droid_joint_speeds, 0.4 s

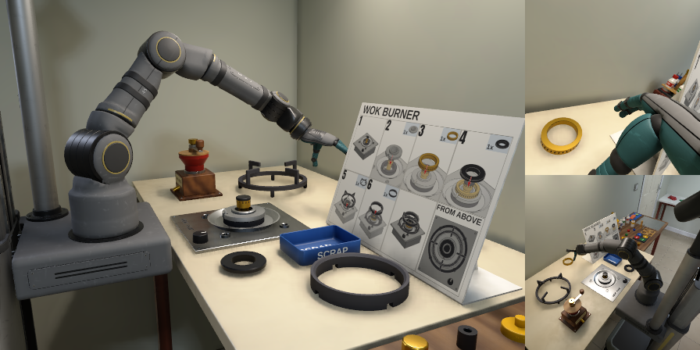R joints -34 35 -26 89 -44 30 112, 640 52 985, 40 11 -91, 55 -83 14, 81, tips 12 -15 101, 18 94 102, 4 94 103. Torso joints 542. Base. Camera 31 -932 1222, 37 90 -23, 92 -38 -1

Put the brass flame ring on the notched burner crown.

[0.88, 0.83, 0.88, -1.32, 0.51, 0.10, -1.30, 0.00, 0.000, 0.000, 0.000, 0.000, 0.000, 0.000, 0.000, 0.000, 0.000, 0.000, 0.000, 0.000, 0.000]
